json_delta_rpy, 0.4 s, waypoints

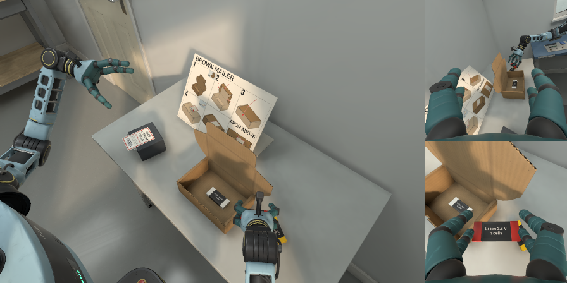R 551 -182 126, 55 43 -72, 61 -79 0, 75, tips 19 -46 131, 19 46 131, -19 48 131, -19 -48 131. L 473 315 382, 35 -92 -16, -90 -29 -33, 112, tips 19 66 131, 19 -66 131, -19 -66 131, -19 66 131. Base. Camera 259 -343 852, 42 47 -77, 71 -71 -5

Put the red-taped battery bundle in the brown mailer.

{"right": {"position": {"x": 3.9, "y": 88.5, "z": 0.2}, "rotation": {"roll": 0.5, "pitch": -0.4, "yaw": -20.5}, "thumb": {"thumb_x": 0.0, "thumb_y": -0.1, "thumb_z": 0.0}, "index": {"index_x": 0.0, "index_y": 0.1, "index_z": -0.1}, "middle": {"middle_x": 0.0, "middle_y": -39.0, "middle_z": -6.0}, "ring": {"ring_x": 0.0, "ring_y": 40.0, "ring_z": -7.0}}, "left": {"position": {"x": 0.1, "y": 0.3, "z": -0.1}}, "base": {"forward": -0.3, "left": 0.0, "turn_left": 0.0}}
